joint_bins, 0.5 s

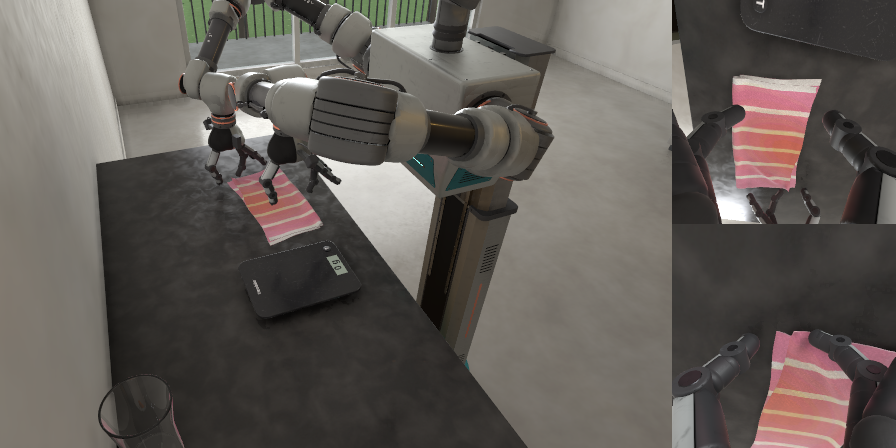R joints -53 135 27 111 -75 49 24, 468 -298 23, 3 1 -100, -92 -39 -3, 43, tips 0 -31 145, 23 103 129, 0 30 147, -23 102 129. L joints 111 13 -106 106 -71 75 94, 391 -4 131, -2 0 -100, 99 12 -2, 69, tips 0 45 145, 23 -100 131, 0 -42 146, -23 -102 129. Torso joints 716. Base. Camera 666 815 699, -34 -72 -60, -91 40 3

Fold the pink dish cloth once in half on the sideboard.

120 131 132 117 132 125 121 90 128 128 128 128 128 128 128 128 128 128 128 128 128 128 128 128 128 128 128 141 128 128 128 128 128 128 128 128 128 128 128 128 128 128 128 128
